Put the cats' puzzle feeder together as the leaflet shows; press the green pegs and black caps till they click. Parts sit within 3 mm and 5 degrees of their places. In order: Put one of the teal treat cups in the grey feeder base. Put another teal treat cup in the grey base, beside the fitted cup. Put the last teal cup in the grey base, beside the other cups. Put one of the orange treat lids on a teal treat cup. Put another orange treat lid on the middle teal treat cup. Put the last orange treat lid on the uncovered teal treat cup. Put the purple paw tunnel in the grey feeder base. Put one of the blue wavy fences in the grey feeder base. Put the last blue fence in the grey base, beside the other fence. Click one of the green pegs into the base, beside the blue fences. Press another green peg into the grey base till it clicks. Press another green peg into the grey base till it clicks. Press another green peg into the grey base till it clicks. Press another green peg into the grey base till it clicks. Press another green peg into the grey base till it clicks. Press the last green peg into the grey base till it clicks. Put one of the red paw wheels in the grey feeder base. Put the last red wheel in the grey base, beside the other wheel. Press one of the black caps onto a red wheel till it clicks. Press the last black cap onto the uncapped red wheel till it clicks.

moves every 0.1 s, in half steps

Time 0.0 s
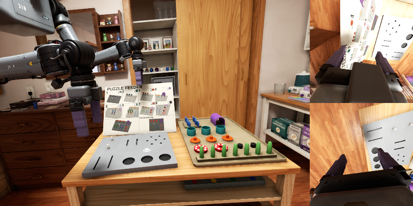C513 R446541357500600500501500600094e358491377 L475521466500600500499500400094e390483492

hold
L500496500500500496500
L502490499501500491500
L505480502500500485500
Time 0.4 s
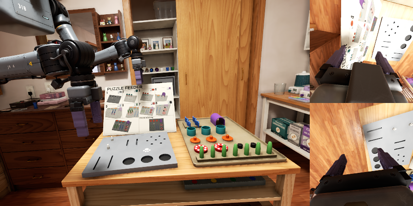C513 R446541357500600500501500600094e358491377 L475519466505600500499500400094e389483493

L509466505499500477500
L508462514499500472500
L508464525499500468500
L509476548500494474500
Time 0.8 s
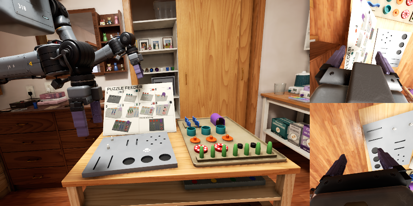C513 R446541357500600500501500600094e358491377 L477511470527596500500500400094e383486499

L508488575501486487500
L509496594500482496500
L507500604500482500500
L506500606501482502500
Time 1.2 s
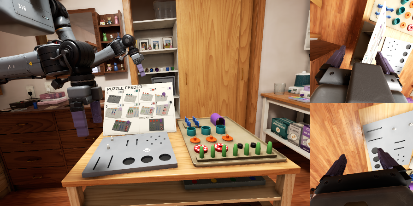C513 R446541357500600500501500600094e358491377 L479510491529595504513500401094e379487505

L506500608500482500500
L507500605500482500500
L507500599500484500500
L507500584502486499500
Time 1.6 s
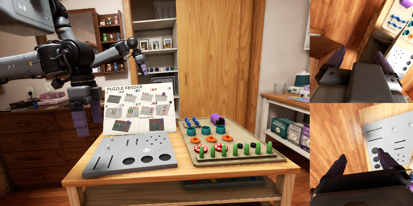C513 R446541357500600500501500600094e358491377 L481510514529596507525499403094e379487508

L504500566502490499500
L502500540500494500500
hold
hold
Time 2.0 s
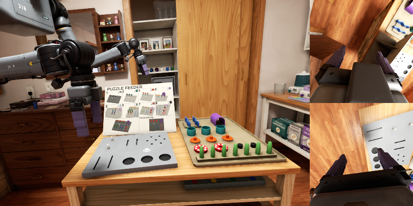C513 R446541357500600500501500600094e358491377 L481510521529596508529499404094e380487509

L500500500
hold
B500499502
B500495506
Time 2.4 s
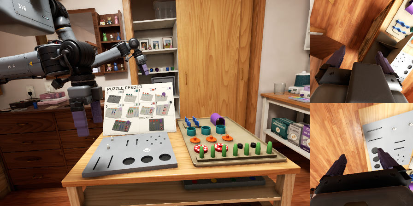C513 R446541357500600500500500600094e358491377 L481510521529595508530500404094e380487509

B500489513
B500484519
B500479526
B500475532
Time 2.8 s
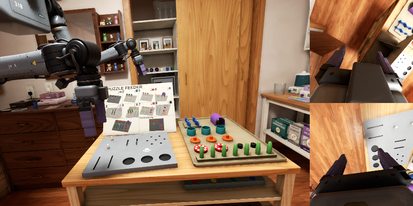C513 R452541357500600500494500600094e361491371 L475510522528595510536499407094e376487505

B500470538
B500465543
B501461548
B501457553
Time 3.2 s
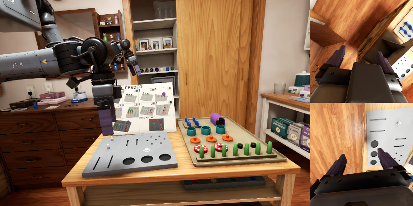C513 R463541356500600500480500598094e371491359 L463510524526595514548499412094e367487493

B502453559
B502449563
B502446567
B502444570
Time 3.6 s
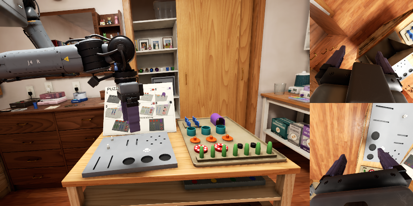C513 R479541358500600500461500592094e387491343 L445510523523595519565499424094e358487474

B503441574
B503438577
B503437579
B503436580
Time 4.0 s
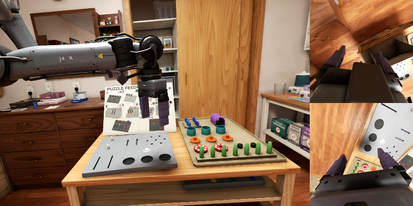C513 R497541365500600500440500580094e411491329 L425510517518595524581499441094e352487450

B503434581
B504433582
B504433583
B504434584
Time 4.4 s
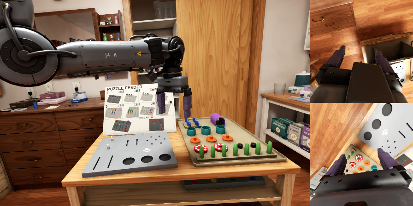C513 R514541377500600500422500562094e440491320 L406510506511595528593499464094e353487422

B503435583
B503435581
B503436579
B503438577
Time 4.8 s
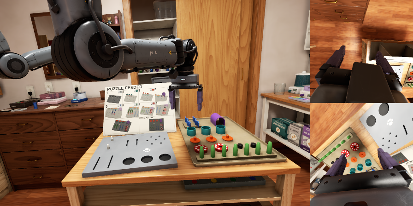C513 R527541393500600500409500541094e470491319 L391510490504595529599499488094e360487396

B503440574
B503442572
B502445569
B502449564
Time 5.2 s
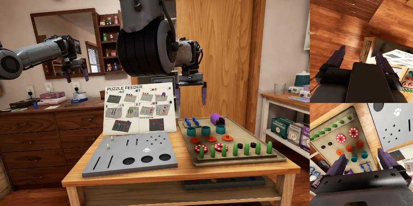C513 R535541408500600500402500520094e496491325 L381510474498595530599499510094e371487375

B502452560
B501456555
B501460550
B501464545
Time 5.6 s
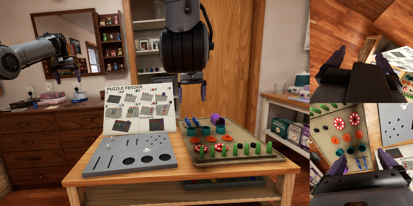C513 R538541421500600500400500503094e514491333 L376510461493595529596499526094e383487361

B500468540
B500473534
B500478528
B500483522
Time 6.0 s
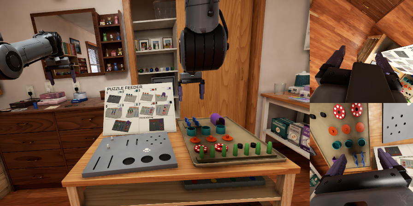C513 R539541430500600500400500493094e525491339 L374510453490595528593499536094e392487353

B500488515
B500493508
hold
hold
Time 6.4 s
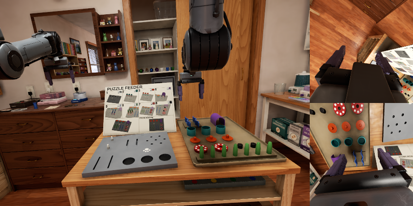C513 R540541431500600500400500491094e528491342 L373510451489595528593499538094e394487351

hold
R499500503
R497496511503496497500
R495492525507492496500
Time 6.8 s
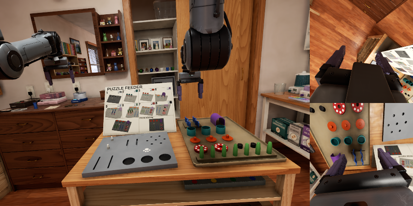C513 R539540433501600502401502489094e529491342 L373510451489595528593500538094e394487351

R489488539512488492500
R481484552518484490500
R474480563522480489500
R464476572526476488500
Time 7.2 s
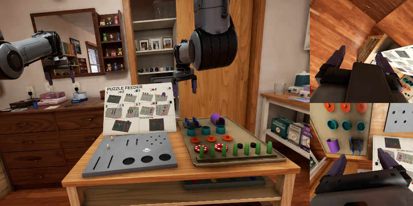C513 R534537445508598516403512477094e533490345 L373510451489595528593500538094e394487351

R451472576528470489500
R435472575531464490500e537490530
R421476569531460492500e547488536
R410482553528456495500e549484535
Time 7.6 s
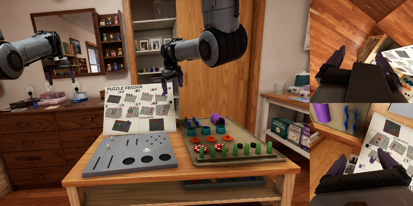C513 R519531461507591540415526455094e542488353 L373511451489595528593500538094e394487351

R399494534525450499500e549482535
R395510508519446500500e554478533
R400528477509444503500e557474535
R412548446500444506500e559468534
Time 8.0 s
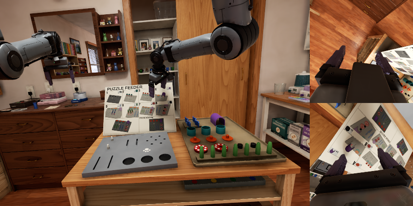C513 R497535460488586549438533428094e554483361 L373510451489595528593500538094e394487351

R434564418489444506500e561462535
R454552406482434503500e559452548
R473518420483426499500e551442564
R491496446486438496500e541438571
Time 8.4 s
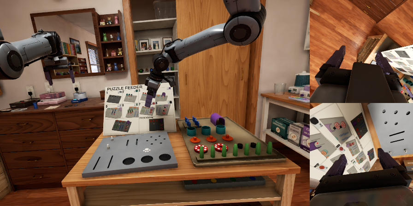C513 R488543443469590529480524405094e567473371 L373510451489595528593500538094e394487351

R507494468489458493500e530438570
R519498479493474490500e524438562
R535502485494482487500e523438554
R550506486491486486500e523438547
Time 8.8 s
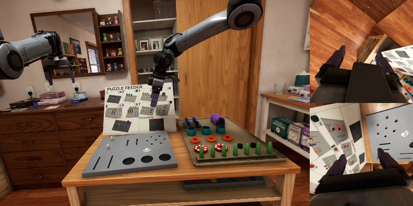C513 R494543438472594518501519402094e573459385 L373510451489595528593500538094e394487351

R563508488491490484500e523438541
R572506490491494484500e523438533
R580504487491498484500e522442524
R582504487489500485500e521446519
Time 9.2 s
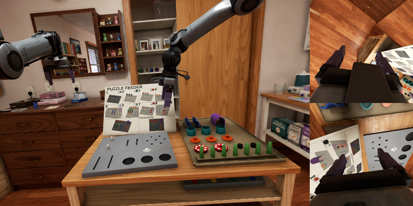C513 R510544436483598511506512401094e579446392 L373510451489595528593499538094e394487351

R582502487489502485500e519450515
R580500487491504486500e518454511
R576498487492504488500e517458507
R570496489493506490500e514464504
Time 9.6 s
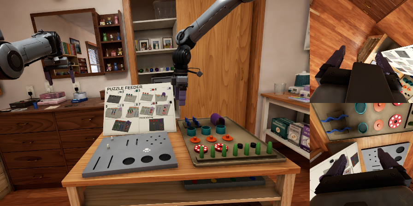C513 R528544433493600505504505400094e583435394 L373510451489595528593499538094e394487351

R560496490493506490500e511470503
R550496491493506492500e508476504
R537496492496504493500e507480502
R529498493497502497500e506486500
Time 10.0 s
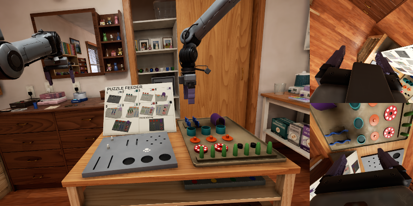C513 R538543431499600501500501400094e585430394 L373510451489595528593499538094e394487351

R518498497497502499500
R508498500499502498500
hold
hold
hold
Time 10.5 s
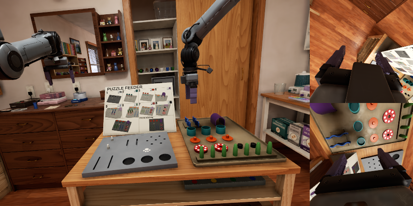C513 R540543431500600500499500400094e586428394 L373510451489595528593500538094e394487351

hold
R500506500 L500504500
R500516500e498514501 L500516500e500514500
R499530498e500530500 L500530500e500530500
R499542498e500540500 L499542498e502540499
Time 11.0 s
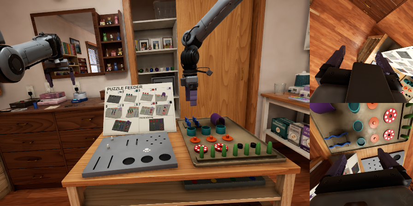C513 R539547431500600500499500400094e586432394 L373514451489595528593500538094e394490351

R500550500e498546501 L500550500e501542497
R500548500e498546501 L500550500e501542497
R500542500e500542500 L500542500e499540498
R501538502e500538500 L500538500e500540500
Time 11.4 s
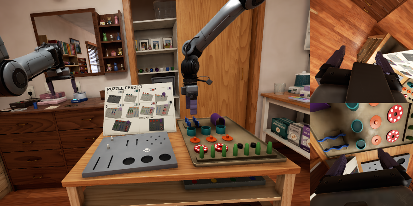C513 R539557430500600500499500400094e585442394 L373525451489596528593499538094e394499350

R500538500e500538500 L500538500e500540500
R500538500e500540500 L500540500e500540500
R500540500e500540500 L500542500e500540500
R500538500e500540500 L500538500e500540500
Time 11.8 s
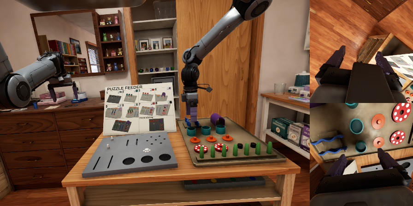C513 R540566431500600500499500400094e585451394 L373534451489595528593499538094e394508350

R500540500e500540500 L500538500e500540500
R502540499e500540500 L500538500e500540500
R500536500e502538499 L500536500e498540501
R500526500e504534499 L500528500e497540503
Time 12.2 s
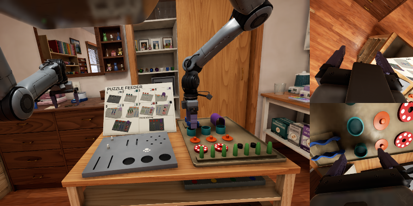C513 R540575431500600500499500400094e585459394 L373542451489595528593500538094e394517350

R500514500 Le499524503
L500502500
L501500502
hold
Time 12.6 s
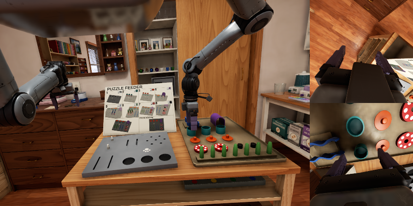C513 R540576431500600500499500400094e586462394 L373544451489595528593500538094e394520351

hold
R500510500500500500466
R501522502
R500532500
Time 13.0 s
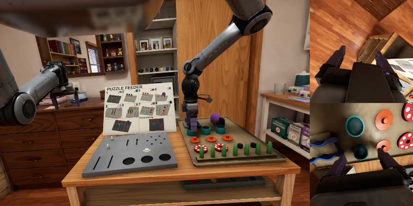C513 R540579431500600500499500400094e585463395 L373544451489595528593500538094e394520351

R500534500
R501528502
R500518500
R500508500
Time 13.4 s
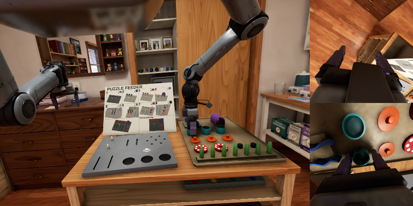C513 R540585431500600500499500400060e583466395 L373544451489595528593500538094e394520351

hold
hold
R500500500500500500477
hold
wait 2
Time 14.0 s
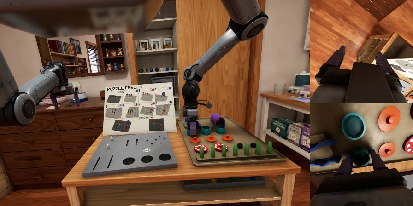C513 R540585431500600500499500400047e583466395 L373544451489595528593500538094e394520351

hold
hold
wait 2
R500484500500500500490
R497466497
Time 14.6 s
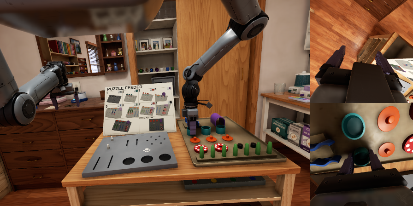C513 R539584431500600500499500400045e584466395 L373544451489595528593500538094e394520351

R484450490
R468444477
R445460459500498500500
R428482445e482502516
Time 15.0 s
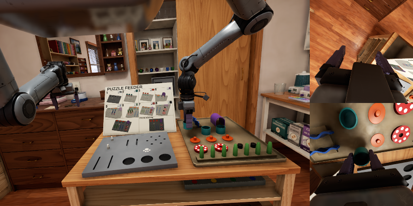C513 R533573426500600501500501400045e586462394 L373544451489595528593499538094e394520351

R418496438498496501500
R416500438
R417502436500498500500
R417500436500498500500
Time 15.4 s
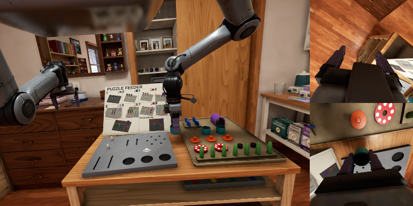C513 R517573414500600500502500400045e578467399 L373544451489595528593500538094e394520351

R418500438e441528531
R418500440500498500500
R418500438500496500500
R417500436
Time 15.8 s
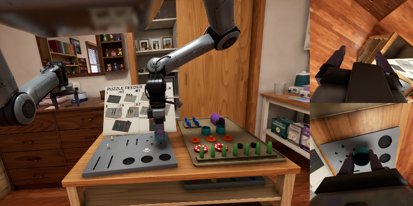C513 R498572400500600500503500400045e564474406 L373544451489595528593500538094e394520351

R418500438498498501500
R418500438e397518526
R416500438500498500500e384504530
R421502441500496500500e379496523
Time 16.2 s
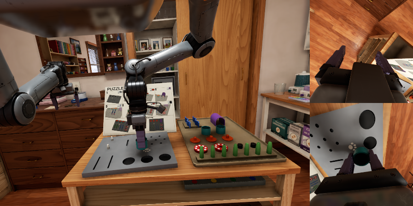C513 R477573384500600500505500400045e541479411 L373544451489595528593500538094e394520351

R436516449e404506507
R453530464
R475534481500500500500
R494530494
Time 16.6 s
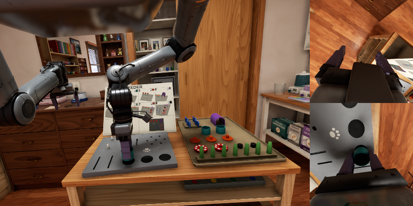C513 R467578376500600500506500400045e526482411 L373544451489595528593500538094e394520351

R500516500
hold
hold
hold
R501502502
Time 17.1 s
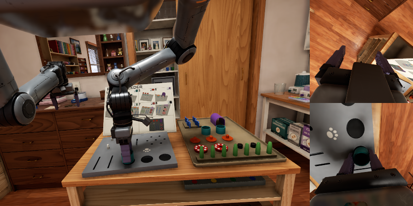C513 R467580376500600500506500400045e526483410 L373544451489595528593500538094e394520351

R501504504
R501508504
R501510502
R500512500
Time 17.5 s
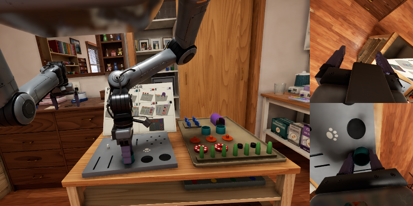C513 R467582376500600500506500400045e527484410 L373544451489595528593500538094e394520351

R500512500
R500510500
hold
hold
R500500500
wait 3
R500500500500500500510
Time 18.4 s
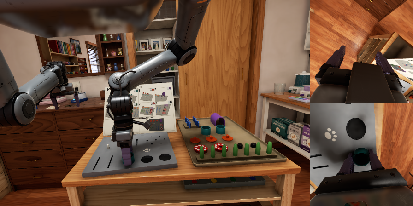C513 R467583376500600500506500400045e527485409 L373544451489595528593500538094e394520351

R500500500500500500509
hold
hold
hold
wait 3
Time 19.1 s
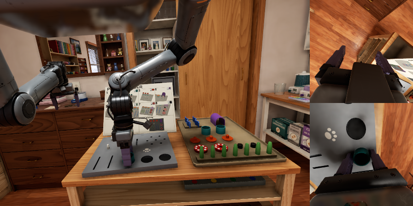C513 R467583376500600500506500400054e527485409 L373544451489595528593500538094e394520351

R500484500
R503468501
R518452511
R536446522
